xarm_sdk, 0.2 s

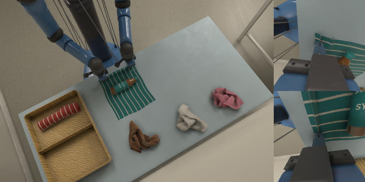R 347 -102 18, 1 0 -100, 100 0 1, 2. L 349 98 20, 0 1 -100, 100 0 0, 2. Base. Camera 932 -107 1318, -29 12 -95, 49 87 -4
right.set_servo_cartesian([346.7, -102.1, 17.9, 179.6, 0.1, 89.9])
right.set_gripper_position(19)
left.set_servo_cartesian([348.9, 97.6, 19.5, 179.7, -0.3, 89.9])
left.set_gripper_position(18)
base.move(0.0, 0.0, 0.0)

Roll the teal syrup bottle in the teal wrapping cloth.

right.set_servo_cartesian([350.7, -102.3, 32.6, 179.1, 0.2, 89.9])
right.set_gripper_position(50)
left.set_servo_cartesian([350.8, 97.5, 35.3, 178.7, -0.3, 89.9])
left.set_gripper_position(41)
